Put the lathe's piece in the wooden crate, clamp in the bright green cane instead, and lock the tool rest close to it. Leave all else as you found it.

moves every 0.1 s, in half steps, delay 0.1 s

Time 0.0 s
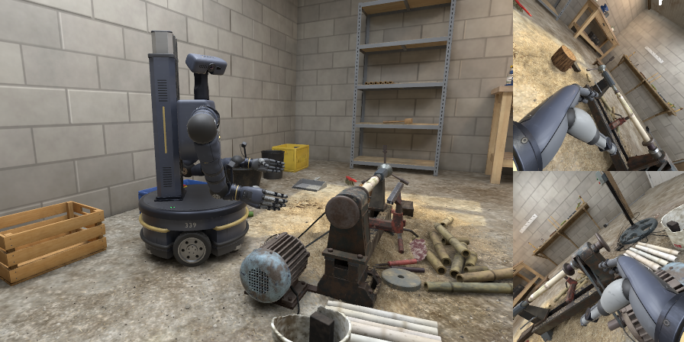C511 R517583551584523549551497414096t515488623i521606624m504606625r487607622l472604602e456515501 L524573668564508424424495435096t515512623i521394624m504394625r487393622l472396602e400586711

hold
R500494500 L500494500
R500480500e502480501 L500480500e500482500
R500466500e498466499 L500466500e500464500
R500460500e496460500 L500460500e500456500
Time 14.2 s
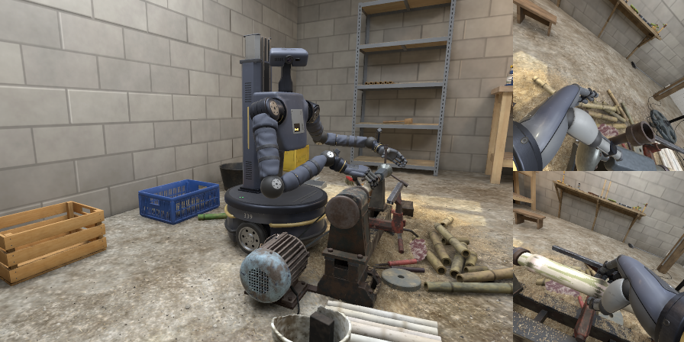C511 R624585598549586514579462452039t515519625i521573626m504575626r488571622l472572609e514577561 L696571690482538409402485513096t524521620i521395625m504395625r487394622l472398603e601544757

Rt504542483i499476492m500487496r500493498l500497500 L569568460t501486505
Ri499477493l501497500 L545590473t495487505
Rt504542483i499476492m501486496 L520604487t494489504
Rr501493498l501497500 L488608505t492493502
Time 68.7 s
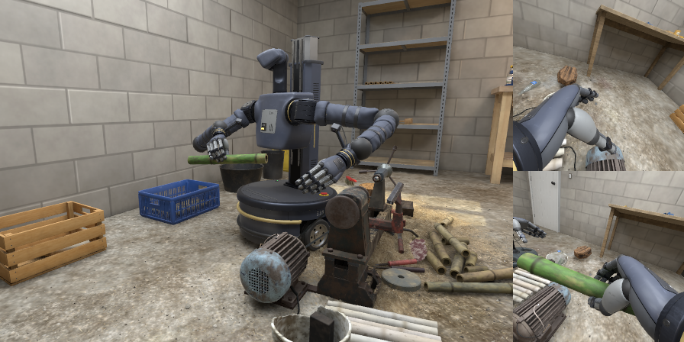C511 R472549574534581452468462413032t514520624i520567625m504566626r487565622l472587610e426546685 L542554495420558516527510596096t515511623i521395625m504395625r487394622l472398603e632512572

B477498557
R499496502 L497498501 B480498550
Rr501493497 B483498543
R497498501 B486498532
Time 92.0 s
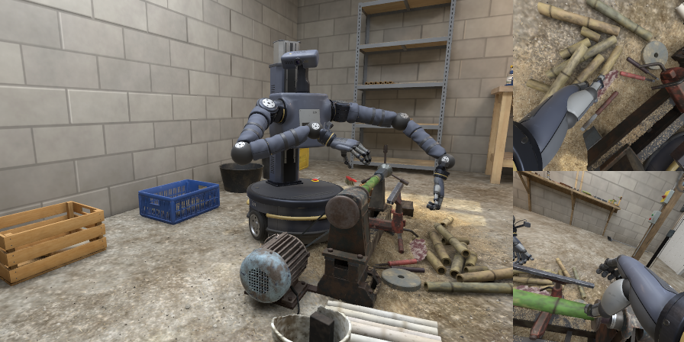C511 R602554569549587506570466437067t515506624i521588626m505588625r488589622l473591608e485544571 L698611620422559520459427555000t565405580i523420605m505416611r487422606l469431591e692518679

L443556436478508496500
L441556435484504496500
L441558435493496496500
L443556436500490496500
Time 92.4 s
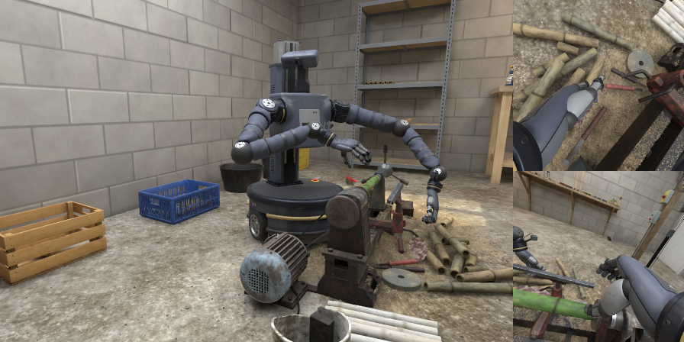C511 R602554569549587506570466437067t515506624i521588626m504588625r488589622l473591608e485544571 L685624606425564516461438568000t565405580i523420605m505416611r487422606l469431591e689527672

L446556442504486497500e471532441
L451552451502486501500
L456548458498490504500
L462536468494494504500
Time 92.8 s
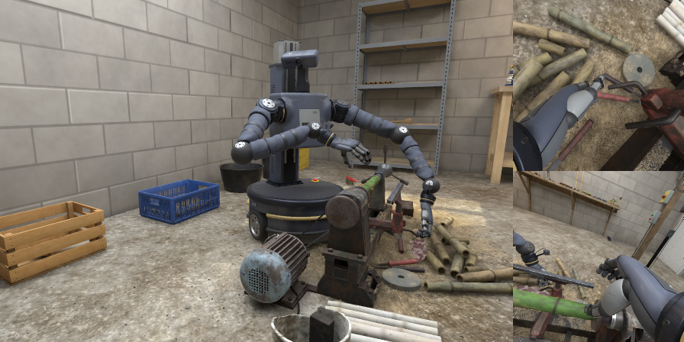C511 R602554569549587506570466437067t515506624i521588626m504588625r488589622l473591608e485544571 L673635593425565510455438564000t565405580i523420605m505416611r487422606l469431591e683535660

L466518474488498505500
L471498481487500507500
L477486488488500505500
L487478496490500506500
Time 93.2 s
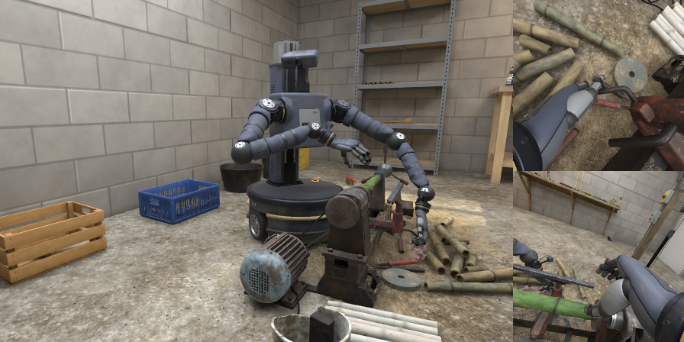C511 R602554569549587506570466437067t515506624i521588626m504588625r488589622l473591608e485544571 L665640587422562505457440567000t565405580i523420605m505416611r487422606l469431591e679541658

L496478503491500504500
L504480506494500504500
L509480509
R499498502 L513478509i500504499
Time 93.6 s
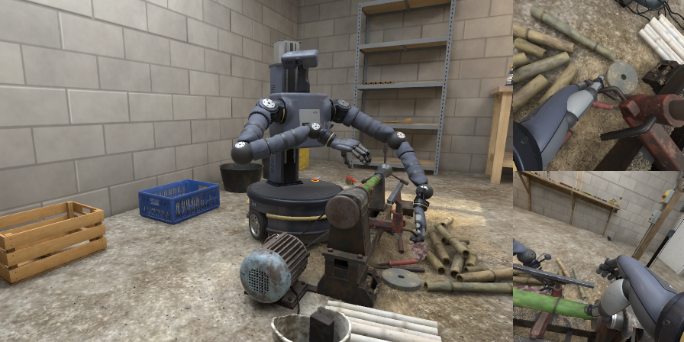C511 R602554569548587506570466437067t515506624i521588626m504588625r488589622l473591608e485544571 L663636586419559501459443571000t565405580i523416605m505416611r487422606l469431591e681540662

L517476511i500508499
L521476512i499511499
R501498503 L524474514i499514498
L524474514
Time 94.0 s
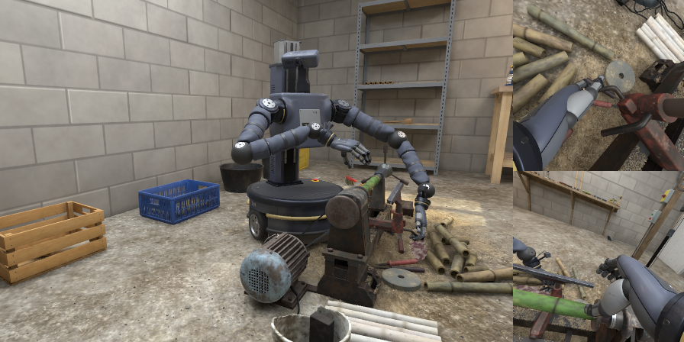C511 R602554569548587506569466437067t515506624i521588626m504588625r488589622l473591608e484544571 L664634587418557504462441571000t565405580i524407606m505416611r487422606l469431591e682539662

L527476513i498521498
L528476512i498524497
Li497526496
L526478511490488488500i497528495
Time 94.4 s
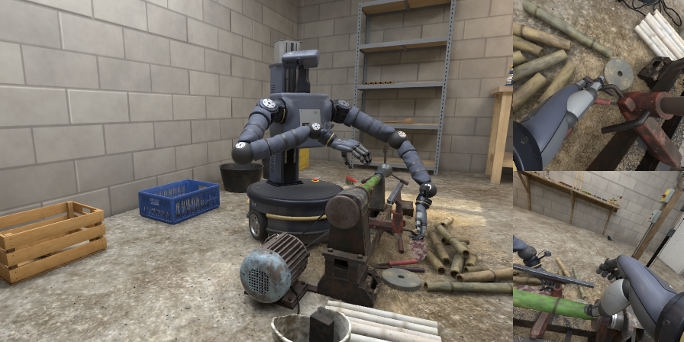C511 R603555569548587506570466437067t515506624i521588626m504588625r488589622l473591608e485544571 L664633588417555507465438571000t565405580i525402607m505416611r487422606l469431591e682539662

Li497530494
Li498532493
Li498533492
R497498501 L514488512i499524490
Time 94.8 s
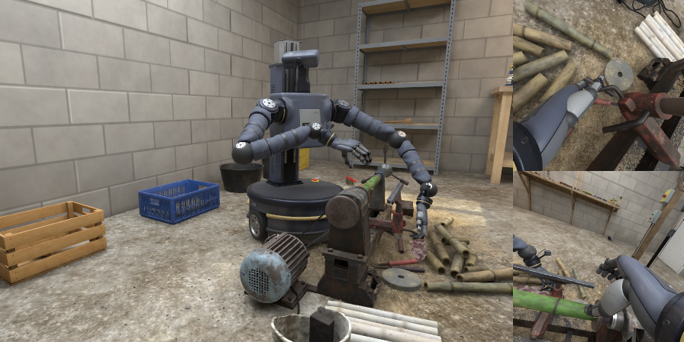C511 R603554569548587506570466437067t515506624i521588626m504588625r488589622l473591608e485544571 L665631589417555505464439571000t565405580i523415605m505416611r487422606l469431591e682538663

R498502499 L504494504
R496500498 L503492499i500502499
R496498498 L499494497497500496500i500497502
L499496497i500494504
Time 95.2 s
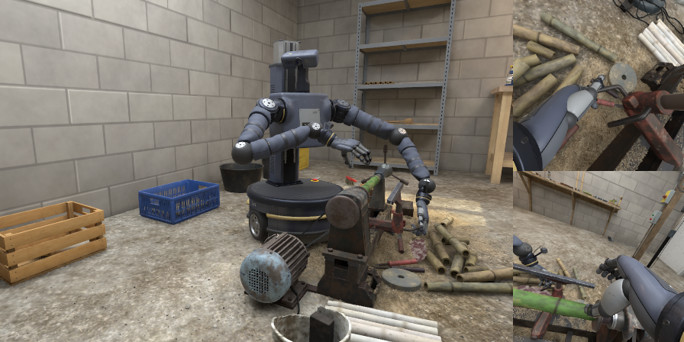C511 R602554570549587506570466437067t515506624i521588626m504588625r488589622l473591608e485544571 L668630591419558500459443571000t565405580i522438597m505416611r487422606l469431591e685536667

Li501493504
Li501494501
L501498498500500500500i501494502
R502500501 L503502499i501494502
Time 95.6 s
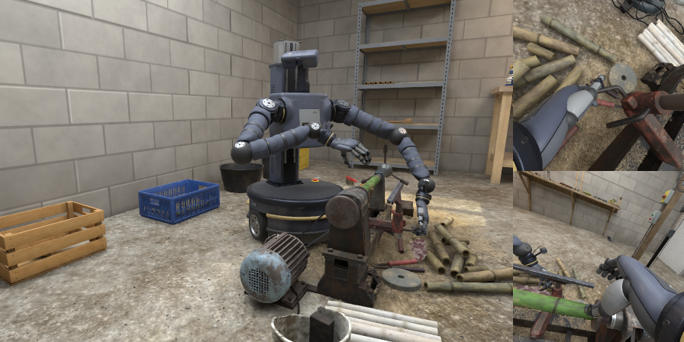C511 R602554569549587506570466437067t515506624i521588626m504588625r488589622l473591608e484544571 L667630590419559500459443571000t565405580i522430601m505416611r487422606l469431591e685535667

L504510502501500498500i501494503
L500514500510500494500i501494503
L496512491519500489500i500495502
L489500481525500486500
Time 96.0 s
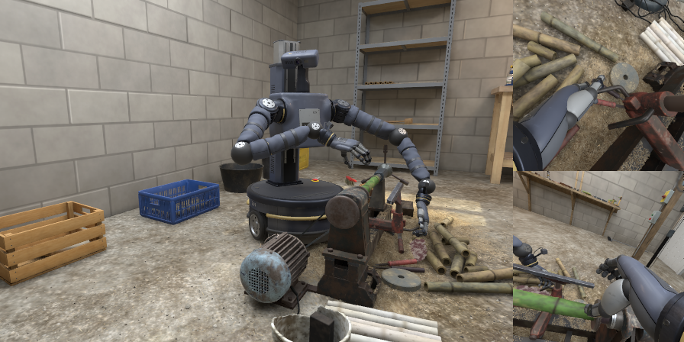C511 R602554569549587506570466437067t515506624i521588626m504588625r488589622l473591608e485544571 L668631590420560502458442569000t565405580i523422604m505416611r487422606l469431591e684536665

L486492479529500483500
L484486479532502480500
L484482479532502480500
L487484485524500483500e485472454
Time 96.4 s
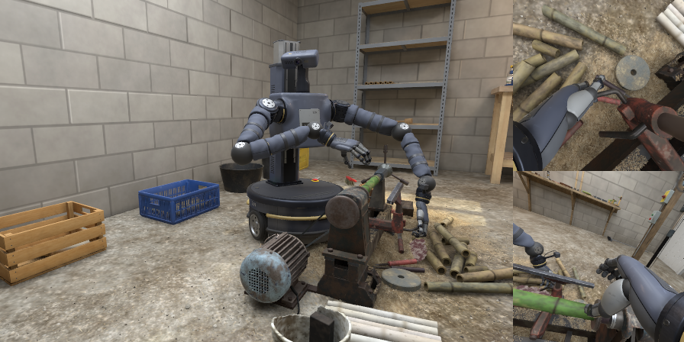C511 R602554569549587506570466437067t515506624i521588626m504588625r488589622l473591608e485544571 L665631587428568515450434557000t565405580i523420605m505416611r487422606l469431591e682528652

L491492496513500491500e493490483
L486496506506500496500e500492496
L479494512505500498500e504492502
L472494515505500498500e505492507
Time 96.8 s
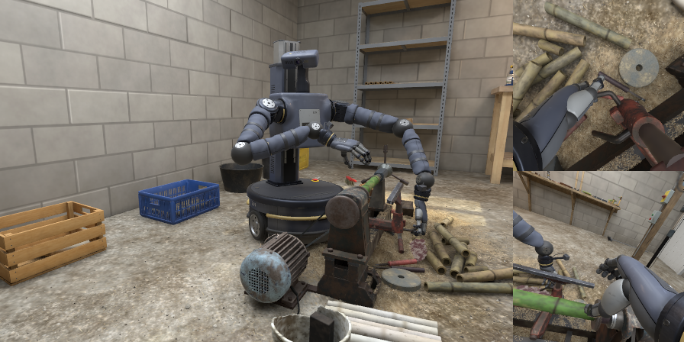C511 R602554569549587506570466437067t515506624i521588626m504588625r488589622l473591608e485544571 L663629586434571524445432548000t565405580i523420605m505416611r487422606l469431591e680524646

L465498521504500497500e507494508
L454498526e509494513
L447500530m500505500e509498513
L448502528m501506501e507500513
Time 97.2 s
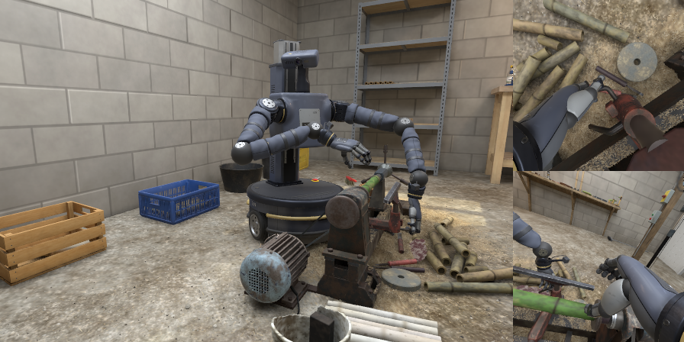C511 R602554569549587506570466437067t515506624i521588626m504588625r488589622l473591608e485544571 L657628589435572526443432547000t565405580i523419605m504412611r487422606l469431591e682522648

L452502525m501507501
L460502522
L467500517m500507500
L474500512e502506505
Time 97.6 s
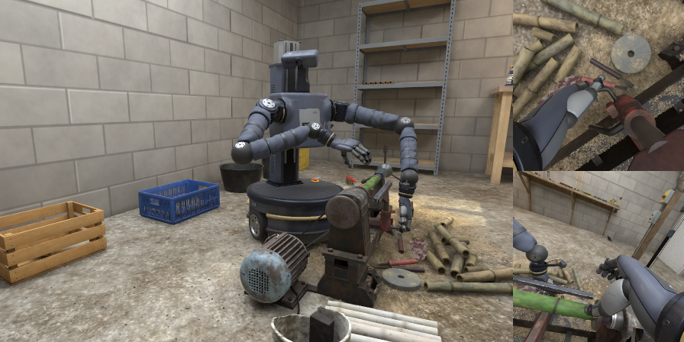C511 R602554569549587506570466437067t515506624i521588626m504588625r488589622l473591608e485544571 L650628594435572525443432547000t565405580i523419605m505414611r487422606l469431591e683521650

L480502508m500506500e502512510
L486502506e501510507
hold
hold
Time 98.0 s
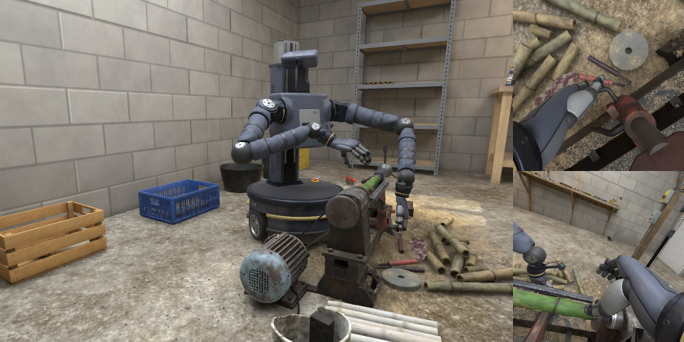C511 R602554569549587506570466437067t515506624i521588626m505588625r488589622l473591608e485544571 L647628595435572525443432546000t565405580i523419605m505417611r487422606l469431591e684523652

hold
L486500506
L482500509
L479500510m501503500
L482500509
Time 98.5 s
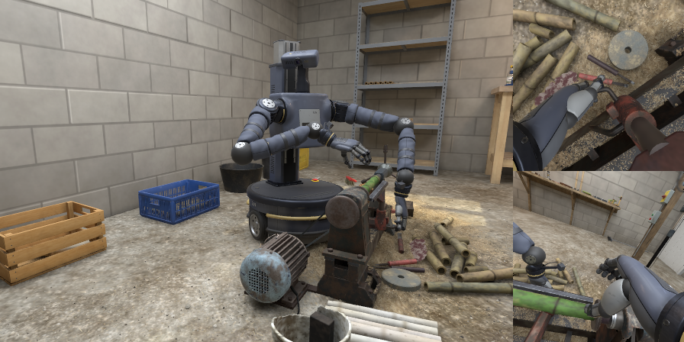C511 R602554569549587506570466437067t515506624i521588626m505588625r488589622l473591608e485544571 L646628596435572526443432546000t565405580i523419605m505417611r487422606l469431591e684523652

L486502506
L488502505m500503500
hold
L492500503
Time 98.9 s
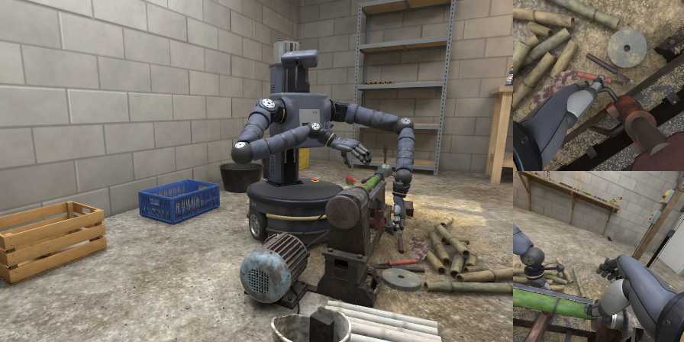C511 R602554569549587506570466437067t515506624i521588626m504588625r488589622l473591608e485544571 L645628596435572525443432546000t565405580i523419605m505417611r487422606l469431591e684523652

L501502498m500502500
L511504492
L530504484497500501500
L550504476496500503500m500499500
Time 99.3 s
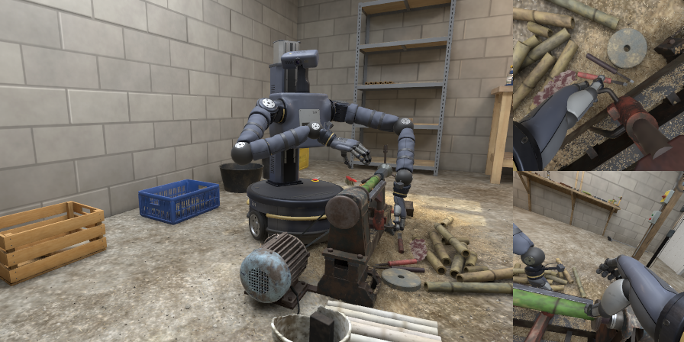C511 R602554569549587506570466437067t515506624i521588626m504588625r488589622l473591608e485544571 L645628596435571526444432547000t565405580i523419605m505418611r487422606l469431591e684523652

L552494477m500498500
L545480482500500500500
L529460492504500497500
L510446503507500495500m500499500
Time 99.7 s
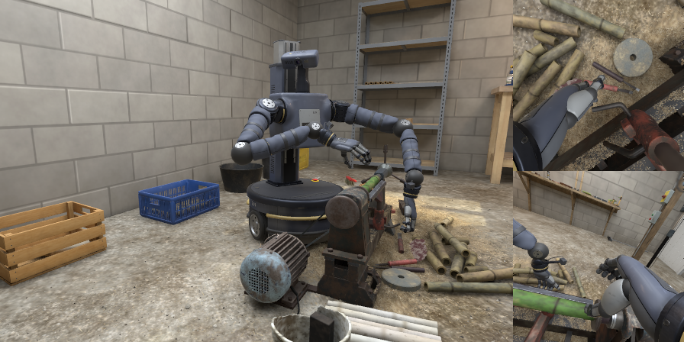C511 R602554569549587506570466437067t515506624i521588626m505588625r488589622l473591608e485544571 L655627591434571525445432547000t565405580i523419605m505417611r487422606l469431591e684524653

L488446516510500494500e512452504
L473458527510500494500
L464478531509500496500
L463498531508500497500
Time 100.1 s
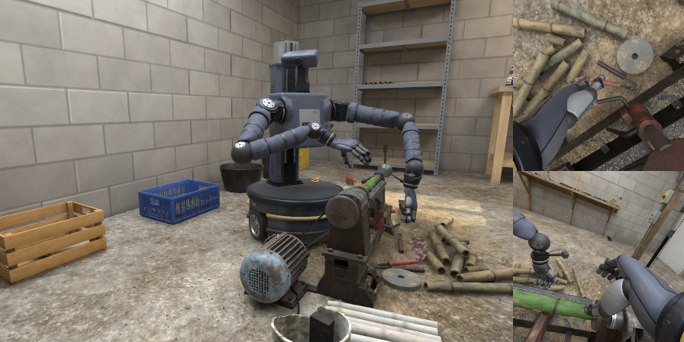C511 R602554569549587506570466437067t515506624i521588626m505588625r488589622l473591608e485544571 L654616594437572529441431543000t565405580i523419605m505416611r487422606l469431591e686516654

L472516524503500499500
L486528515496502503500
L495534511487502507500
L501534507480500513500
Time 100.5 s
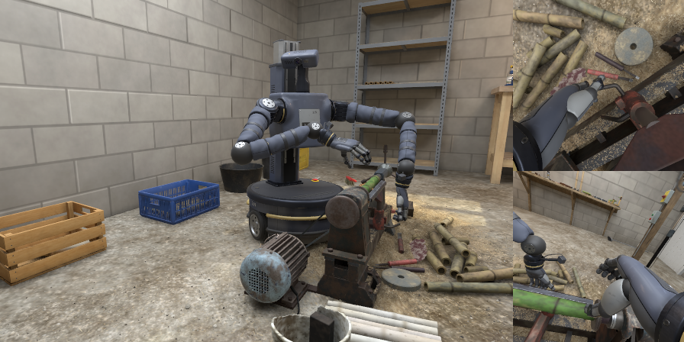C511 R602554569549587506570466437067t515506624i521588626m505588625r488589622l473591608e485544571 L648619600438572531441431542000t565405580i523419605m505416611r487422606l469431591e686516655

L504534506473500518500
L503536504471500519500
L502534501471500517500
L500530500474498516500
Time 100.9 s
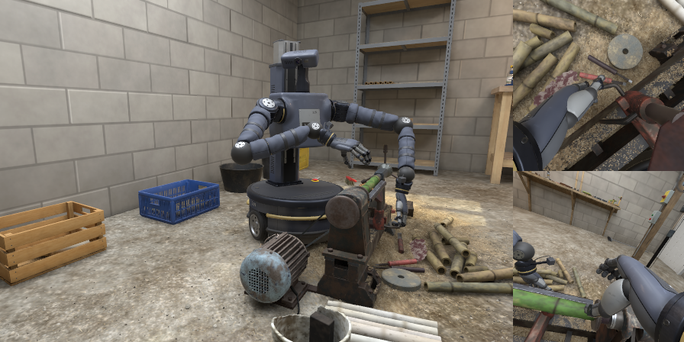C511 R602554569549587506570466437067t515506624i521588626m504588625r488589622l473591608e485544571 L648626600430569518449434555000t565405580i523421605m505416611r487422606l469431591e688523663

L497528496477498515500
L496528496480500513500i501495501
L492528494485502513500
L490526493488502512500i501491502
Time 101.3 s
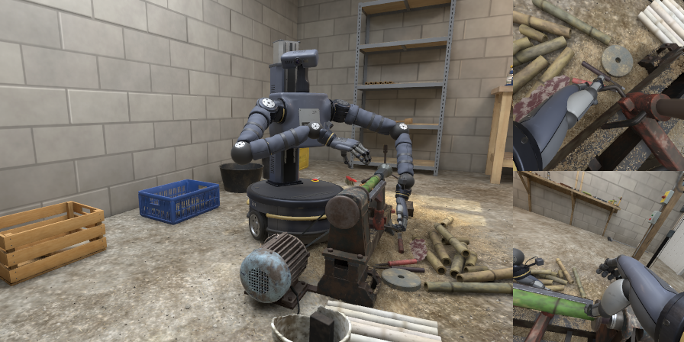C511 R602554569549587506570465437067t515506624i521588626m505588625r488589622l473591608e485544571 L649630599424564505454441566000t565405580i523426603m505416611r487422606l469431591e688531671

L487526494493502510500i501488502
L485524490497504510500i501485503
L483524489500506509500i501483504
R501502498 L483522489i501481504
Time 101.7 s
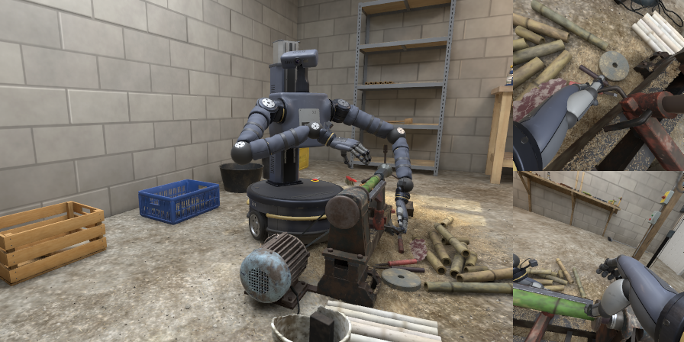C511 R602554570549587506570465437067t515506624i521588626m504588625r488589622l473591608e485544571 L649632599421562497455446571000t565405580i523429602m505416611r487422606l469431591e686536676

L483522489i501480504
L481522488i501478505
Li501476505
Li501474505
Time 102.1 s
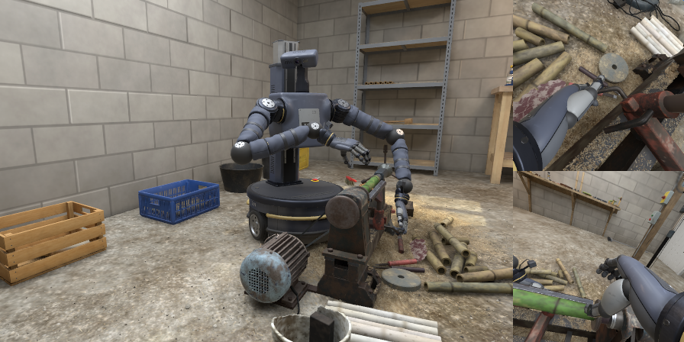C511 R602554570549587506570465437067t515506624i521588626m504588625r488589622l473591608e485544571 L649633598422562495454448572000t565405580i523430602m505416611r487422606l469431591e686538677

Li502473503
Li502471502
R503502499 L487516491i502470502
L489510495i502469501
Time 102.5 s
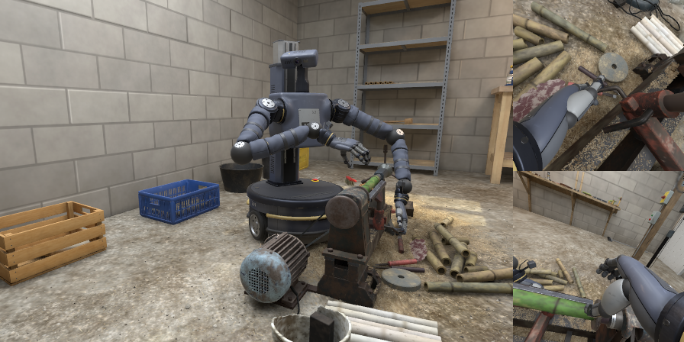C511 R602554569549587506569465437067t515506624i521588626m504588625r488589622l473591608e484544571 L648634598422562495454448572000t565405580i523427604m505416611r487422606l469431591e685538676

R503502499502500501500 L496500498510508507500i502469500
L510484498516506504500e507480481
L530466493521504499500e513460473
L548446479521504495500i501482498e514448471
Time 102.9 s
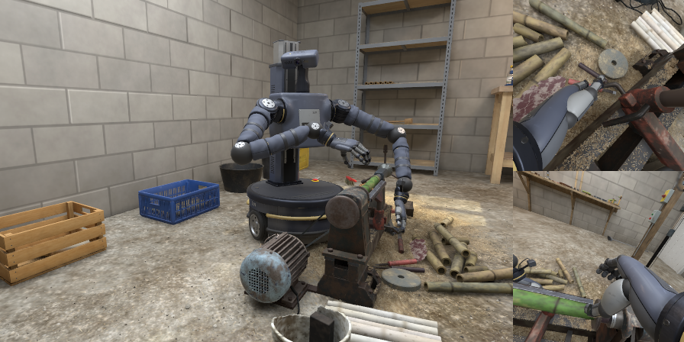C511 R602554569548587506569466437067t515506624i521588626m504588625r488589622l473591608e484544571 L649631600422562500455444570000t565405580i523408607m505416611r487422606l469431591e687535676

R502498501 L550438480521504493500i499508500
R502500501 L554428471516502495500i499519501
L556424463511502496500i499519500
L554424460
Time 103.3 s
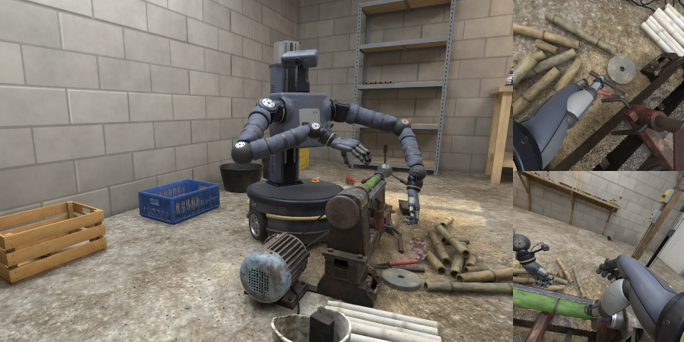C511 R602554569548587506569466437067t515506624i521588626m504588625r488589622l473591608e485544571 L661617595424565508453438563000t565405580i523412606m505416611r487422606l469431591e690524672

L546428461i500505499
L533446469
R498500499 L520466478
L510486489
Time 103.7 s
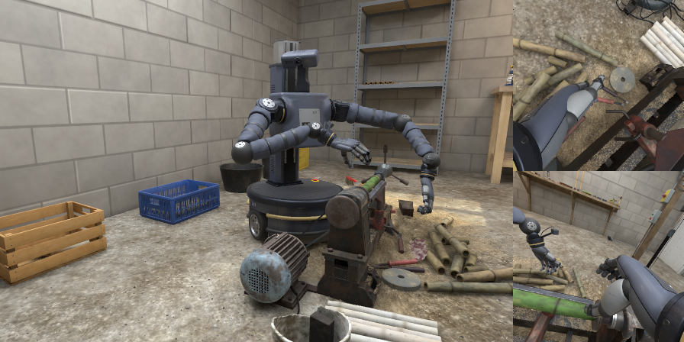C511 R602554569549587506570466437067t515506624i521588626m504588625r488589622l473591608e485544571 L670604588425565510453437562000t565405580i523419605m505416611r487422606l469431591e691519670

hold
L500500500
hold
hold
